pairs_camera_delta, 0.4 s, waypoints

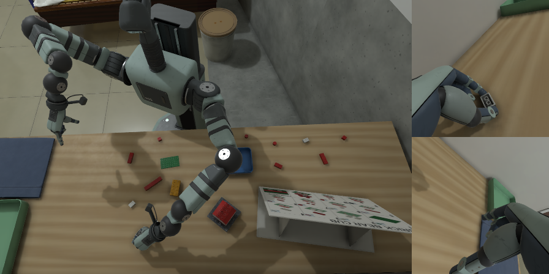R -515 -17 963, 4 42 91, -40 84 -37, 61, tips 13 -11 103, 13 89 104, 5 37 62, -9 33 55. L -254 369 972, -39 10 91, 62 -71 34, 12, tips 13 -21 104, 13 -55 105, 5 -36 62, -8 -34 55. Base. Camera 1037, -4 -42 -91

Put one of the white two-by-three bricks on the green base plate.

R: position x=+0 y=+0 z=+0 rotation rx=-0.1 ry=+0.0 rz=+0.0 grip=+1 thumb thumb_x=+0 thumb_y=+0 thumb_z=+0 index index_x=+1 index_y=+0 index_z=+0 middle middle_x=+0 middle_y=+0 middle_z=+0 ring ring_x=+0 ring_y=+0 ring_z=+0 | L: position x=-1 y=-4 z=-7 rotation rx=-8.4 ry=+9.6 rz=-4.1 grip=-12 thumb thumb_x=+0 thumb_y=-4 thumb_z=-1 index index_x=+0 index_y=+3 index_z=+0 middle middle_x=+0 middle_y=+0 middle_z=-3 ring ring_x=+0 ring_y=+0 ring_z=-3
